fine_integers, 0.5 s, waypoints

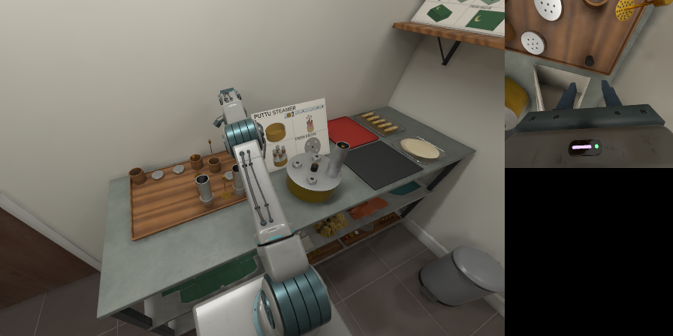R 771 -137 964, 7 -17 -98, 92 39 0, 48. Base. Head -23 44. Camera -1 118 1545, 66 -28 -70, -39 -92 0
77127,-13708,96368,16448,24877,-1497,4799,0,0,0,-4032,7751

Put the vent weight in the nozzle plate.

77334,-13280,84679,16516,24846,-1495,4799,-5,-2,-4,-4030,7751
